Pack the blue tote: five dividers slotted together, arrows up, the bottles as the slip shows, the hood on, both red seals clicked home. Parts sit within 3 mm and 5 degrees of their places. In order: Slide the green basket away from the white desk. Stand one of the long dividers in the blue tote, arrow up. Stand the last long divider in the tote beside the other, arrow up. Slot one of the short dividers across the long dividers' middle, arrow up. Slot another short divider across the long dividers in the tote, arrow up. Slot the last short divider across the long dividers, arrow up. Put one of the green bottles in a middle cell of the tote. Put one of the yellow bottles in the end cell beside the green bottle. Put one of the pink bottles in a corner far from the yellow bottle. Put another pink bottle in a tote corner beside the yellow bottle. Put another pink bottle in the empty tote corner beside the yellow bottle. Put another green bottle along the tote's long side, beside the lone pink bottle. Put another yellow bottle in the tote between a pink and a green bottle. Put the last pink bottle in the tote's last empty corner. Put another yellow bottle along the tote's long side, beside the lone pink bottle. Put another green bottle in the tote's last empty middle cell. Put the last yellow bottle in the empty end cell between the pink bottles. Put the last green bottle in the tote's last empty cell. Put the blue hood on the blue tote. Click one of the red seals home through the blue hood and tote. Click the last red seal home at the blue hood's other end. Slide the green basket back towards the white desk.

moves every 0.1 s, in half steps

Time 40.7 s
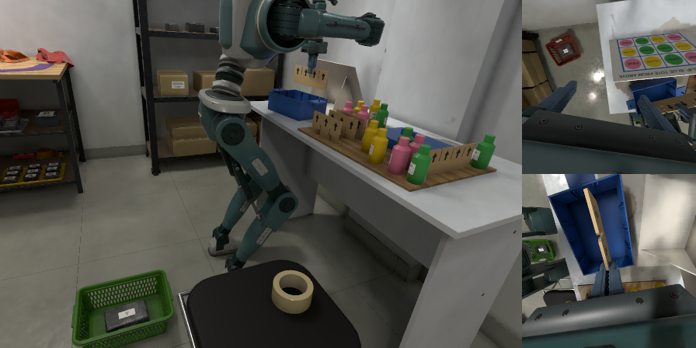C525 R563544610500600499583500556003e596498541 L577505687500600500507500400110e503460690

R460500563
R479498533
R493500513502498499500
hold
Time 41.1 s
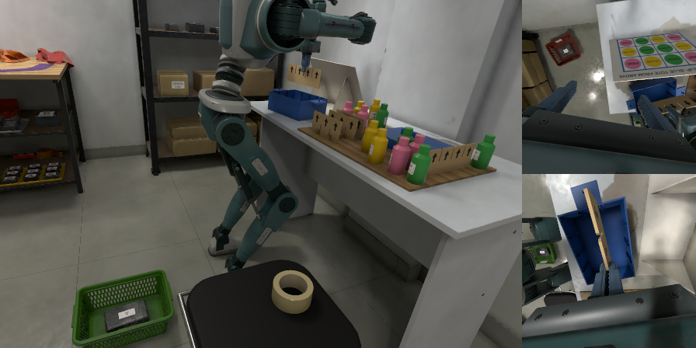C525 R559544617500600500582500558003e592497550 L577505686500600500507500400110e503460690

R502500499
hold
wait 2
R499498498
hold
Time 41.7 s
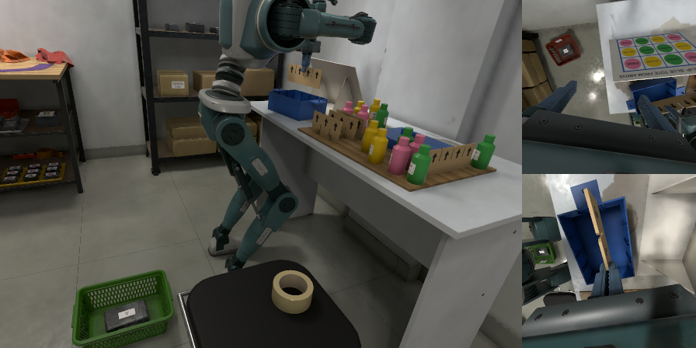C525 R559544616500600500582500558003e592497550 L577505687500600500507500400110e503460690

hold
hold
R505528504
R508554507499500498500
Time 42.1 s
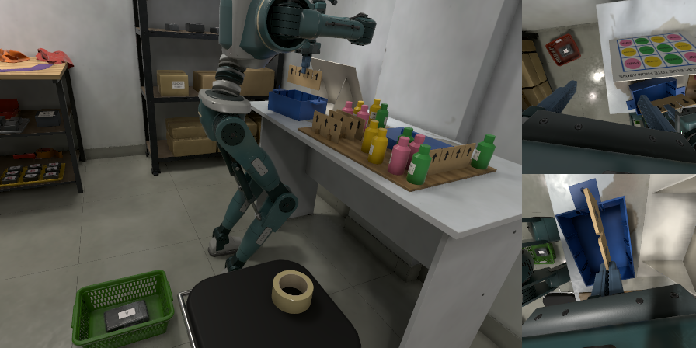C525 R560548617500600500582500558003e592498550 L577505687500600500507500400110e503460690

R507562505
R502550504
R500538500
R500528500
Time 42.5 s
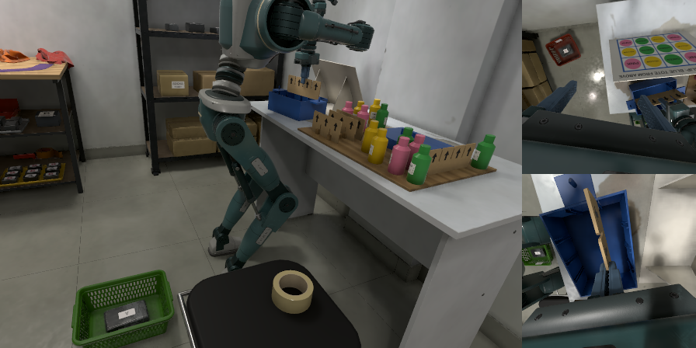C525 R561558617501600499582500558003e592503550 L577505687500600500507500400110e502460690

R500524500
R500524500
R500524500
R500526500
